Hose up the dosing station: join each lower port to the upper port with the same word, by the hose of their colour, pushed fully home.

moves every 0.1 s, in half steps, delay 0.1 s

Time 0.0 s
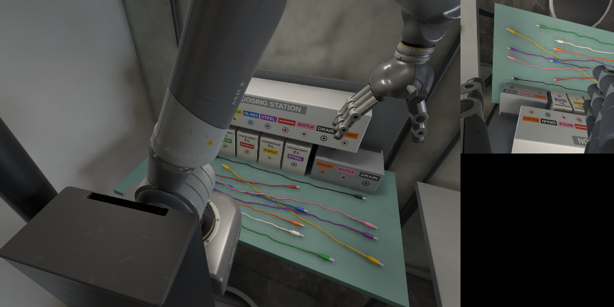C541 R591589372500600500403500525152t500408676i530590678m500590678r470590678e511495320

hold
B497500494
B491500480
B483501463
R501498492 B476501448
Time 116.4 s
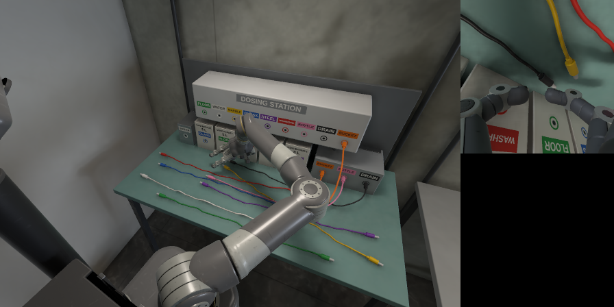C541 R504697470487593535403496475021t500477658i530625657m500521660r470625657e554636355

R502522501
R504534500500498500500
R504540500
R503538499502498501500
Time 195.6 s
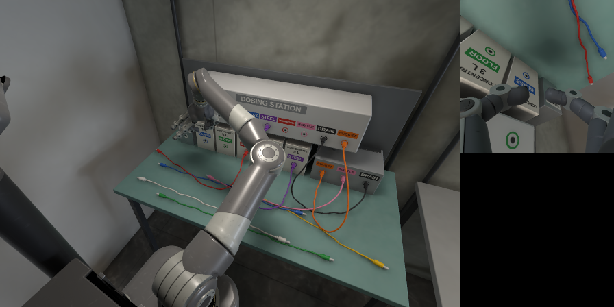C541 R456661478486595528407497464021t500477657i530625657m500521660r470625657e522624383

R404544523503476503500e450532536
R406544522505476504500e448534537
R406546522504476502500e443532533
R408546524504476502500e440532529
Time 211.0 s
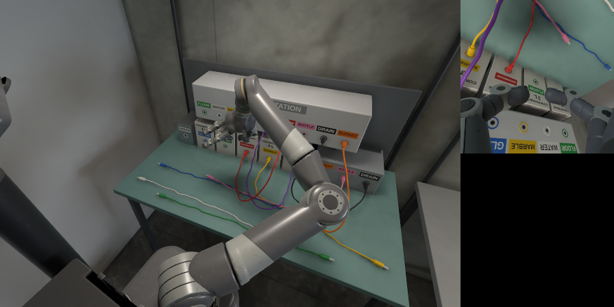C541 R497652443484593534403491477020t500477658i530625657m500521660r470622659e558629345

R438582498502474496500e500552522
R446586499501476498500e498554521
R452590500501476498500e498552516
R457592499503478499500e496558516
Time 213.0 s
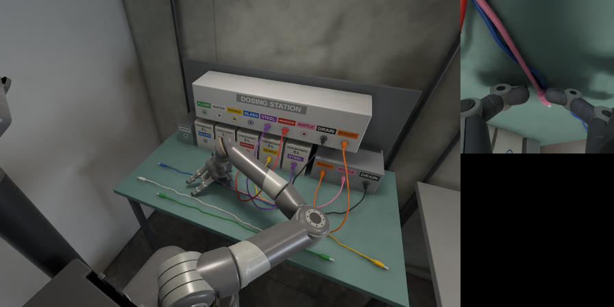C541 R478706444477593530415496448020t500477658i530625657m500521660r470622659e557662350

R513502516
R511506509
R509508499
R506506496
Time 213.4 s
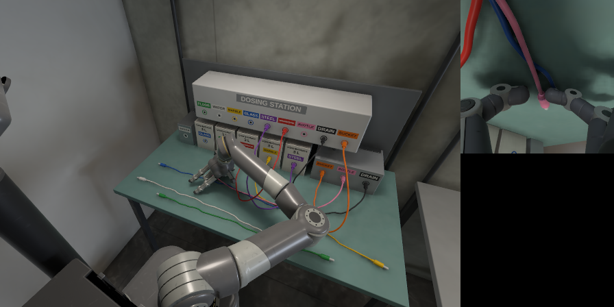C541 R480707446477593530415496448021t500477658i530625657m500521660r470622659e557661350

hold
hold
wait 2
R502498494m500499501
R502494490
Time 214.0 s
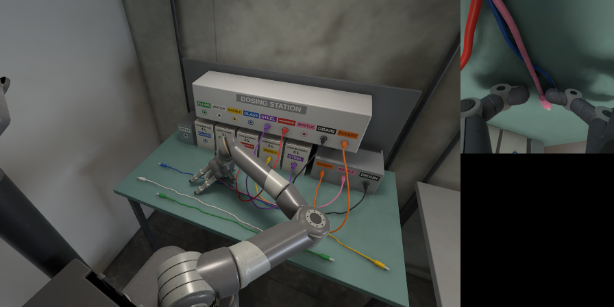C541 R480707446477593530415495448020t500477658i530625657m500521659r470622659e557661350

R501500492
R500508494e503512493
R500508496
Rm500501501
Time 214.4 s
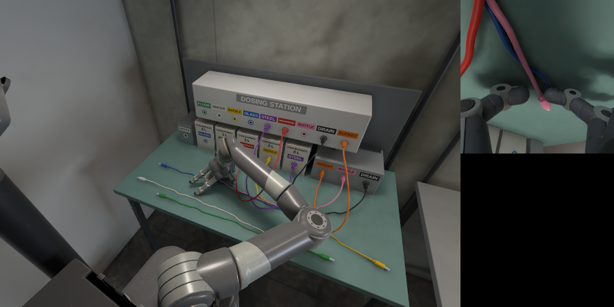C541 R480707444477593530415496448019t500477658i530625657m500519659r470622659e558662349

hold
hold
Rt500505500m500497501r500503498
Rm500496501
Rt500505500
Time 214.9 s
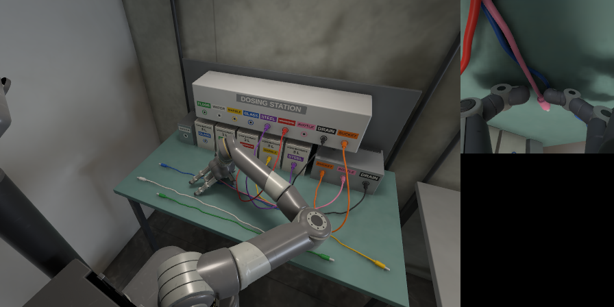C541 R480707444477593530415495448015t500480658i530625657m500518659r470623658e558662349

Rt500504500m500502501
Rt500504500m500502501
Rt500504500
Rt500504499
Rt500504499
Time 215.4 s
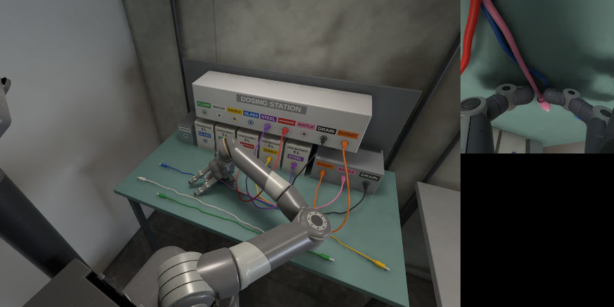C541 R480707444477593530415496448010t500485658i530625657m500518659r470625657e558662349

Rt500504500
hold
Rt500503500
Rt500504500
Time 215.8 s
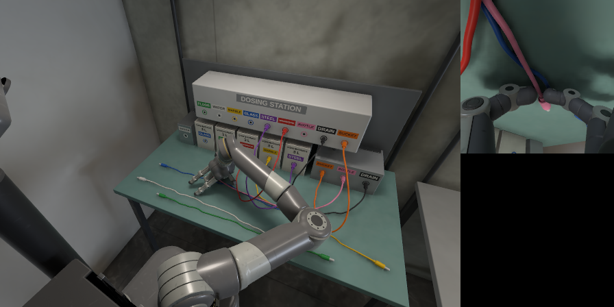C541 R480707444477593530415496448007t500488658i530625657m500518659r470625657e558662349

hold
Rt500504500
Rt500504500
Rt500499499m500500501
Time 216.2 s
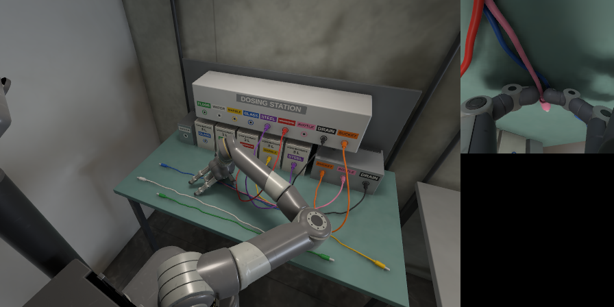C541 R480707444477593530415496448003t500492658i530625657m500519659r470625657e558662349

Rt500506495i500498502m500488495r500496503
Rt500513489i500494505m500477487r500493506
Rt500518486i500491508m500470481r500492506
Rr500492506
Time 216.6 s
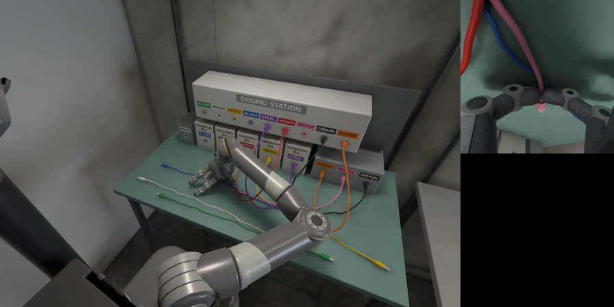C541 R480707444477593530415495448000t500493657i530624658m500516658r470621659e558662349

Rt500518487r500492506
Ri500492507r500492505
Ri500491507r500492505
Ri500490508m500472482r500492505
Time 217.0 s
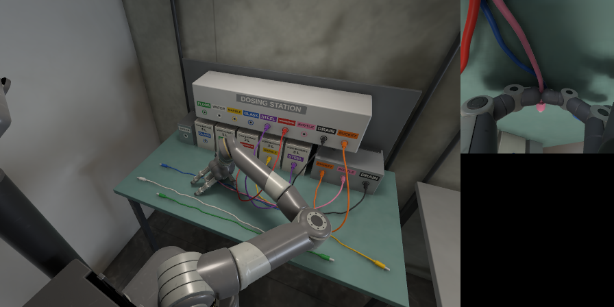C541 R480707443476593529415495448000t500494657i530621660m500515658r470610667e558662349

R503492503i500488509r500492505
R503474503i500488509r500492504
R502460501t500518486r500492504
R500456500t500517487m500473483r500493504e501480503
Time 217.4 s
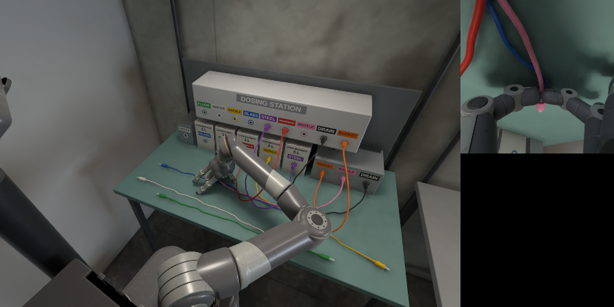C541 R481704444477593529415495448000t500494657i530608670m500515658r470601673e558659349

R500466500t500514490i500499500m500478487r500494503
Rt500511493i500499501m500483491r500492504
Rt500509495i500501499m500487494r500493503
Ri500504497r500497501
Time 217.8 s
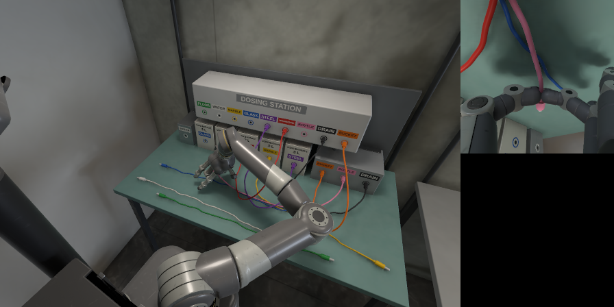C541 R481698444477593530415496448000t500493658i530602674m500515659r470593677e558657349

Rt500509494i500504497r500501500
Ri500499500m500486493r500503499
Ri500496502r500503499
Ri500495503
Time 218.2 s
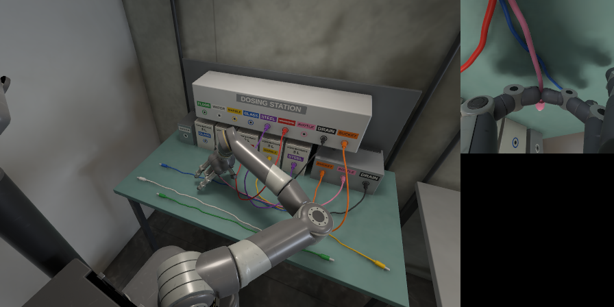C541 R481698444477593530415496448000t500493658i530604672m500515659r470593677e558657349

Ri500495502
R498492495r500501499
R498478484500502500500
R496470464499504502500i500496502
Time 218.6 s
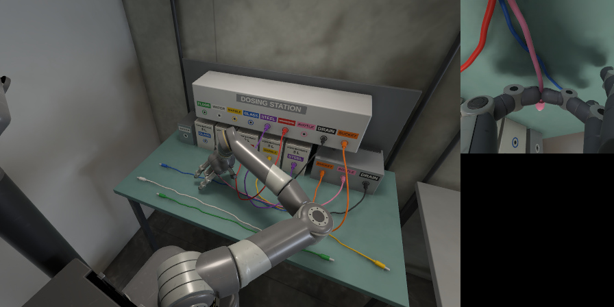C541 R480697443477593530415496448000t500493658i530598675m500515659r470593677e558656349

R492472436499506502500e519498465
R490474416499508502500e524506454
R492472406500510504500t500510493m500485492e522504446
R500466402500512506500t500512491m500481489e524504436
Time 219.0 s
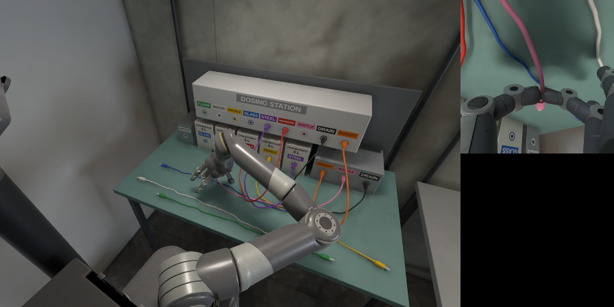C541 R479691430477592531413495452000t500493658i530595676m500515659r470594676e561656342

R510460402501514507500t500514490m500479487e528508423
R520456406505516509500t500516488m500476485e521514418
R525452409505516509500t500518486m500473482e519514413
R532448412507516509500t500519485m500471480e512516408
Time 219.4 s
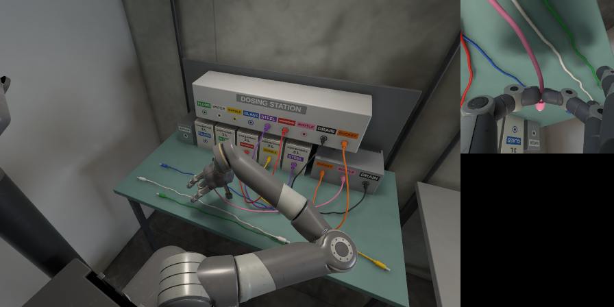C541 R481681407476590538408491463000t500494658i530595677m500515659r470594676e568658320

R540446419507518509500e510520404
R553442431509520510500t500519485e502520401
R564440446509522510500e500522400
R576444464511524509500e492520410
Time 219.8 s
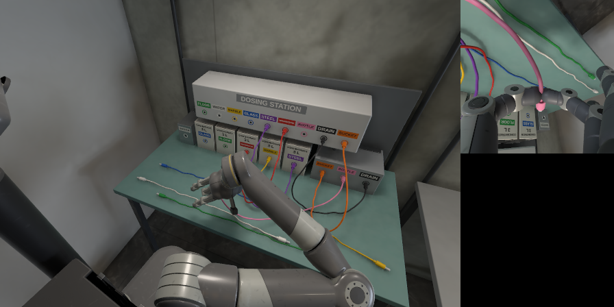C541 R491669390476585548404487476000t500494658i530595677m500515659r470594676e569664298

R583448487511524509500m500470480e490520424
R589454509511524509500e490514442
R591460527510522506500e493504465
R590464538507522505500e500498485
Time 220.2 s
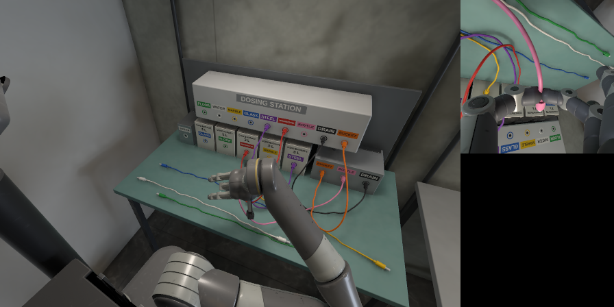C541 R507659388480579558402482490000t500494658i530595677m500515659r470594676e567667287

R588466543507520505500e501490498
R587470547505520504500e504482502
R586474553503520503500e506478511
R584478559501518503500e508476523
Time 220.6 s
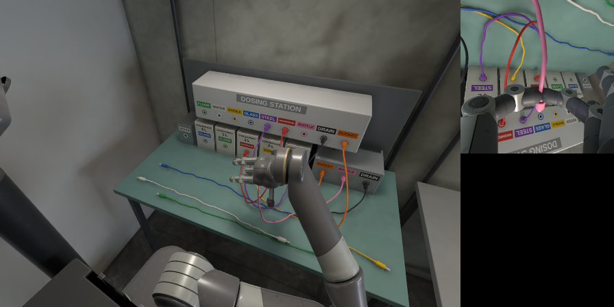C541 R529651398486575565403477506000t500494658i530595677m500515659r470594676e567664286

R582480562501516503500e508474527
R580480562498516504500e509470536
R580482564497516503500e508464542
R580486568494514504500e507458546
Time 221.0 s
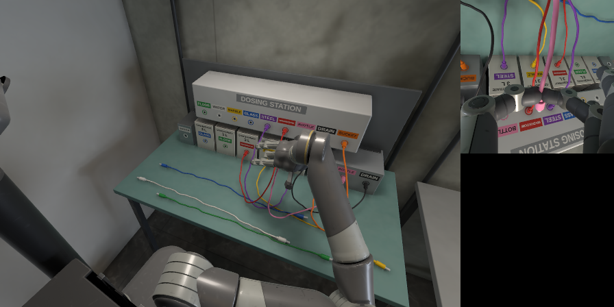C541 R548646411491576565405474518000t500494658i530595677m500515659r470594676e569657294

R579490570489512506500e506452554
R571502569484510506500
R558514568480504507500
R543520559482500506500e495456569
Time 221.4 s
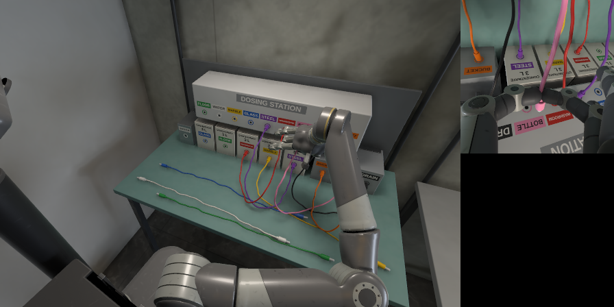C541 R565646426491581557408471527000t500494658i530595677m500515659r470594676e570644308

R526524546485498505500e493476558
R512520529490498502500
R502508512t500518486i500499500m500472481
Rt500516488m500475484r500499501
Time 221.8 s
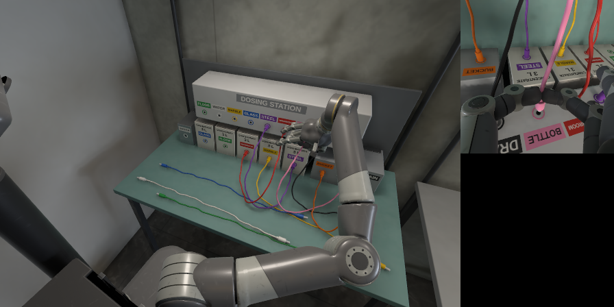C541 R570650434487586549409470529000t500494658i530595677m500515659r470594676e569640316

R498500499501502498500t500513490i500496501m500479488r500496502
Rt500510493i500495502m500484492r500495502
R500500500t500509494i500498501m500486493r500498501
Ri500501500r500501500
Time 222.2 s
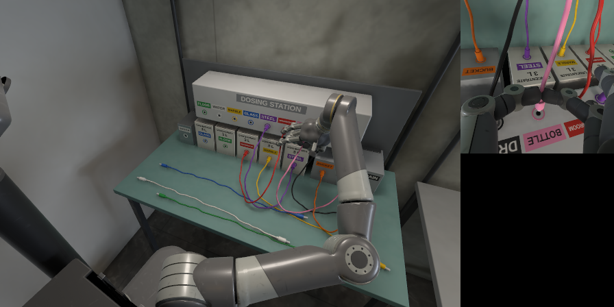C541 R570650434488586549409471529000t500494658i530590678m500515659r470590678e569641316

Rt500510493i500503499m500485492r500503499
Ri500503499
Rr500502499
Ri500502499
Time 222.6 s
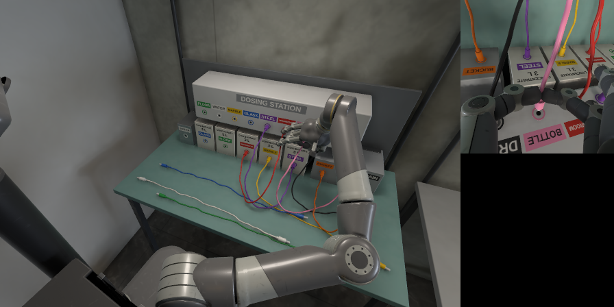C541 R570650434488586549409471529000t500494659i530594677m500515660r470594677e569640316

R499500502
R503498508
R507496514503500499500
R506498518
R504502517
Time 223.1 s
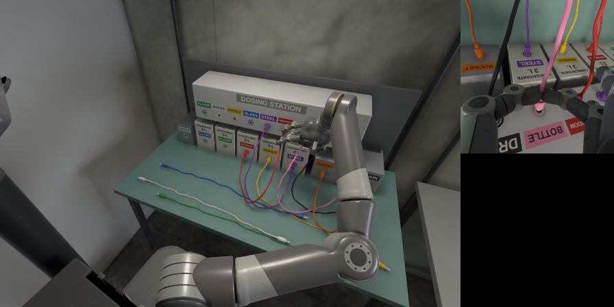C541 R571650436489586550409471529000t500494659i530594677m500515660r470594677e568640317

R502504516
R500504515
R496502514
R494500515
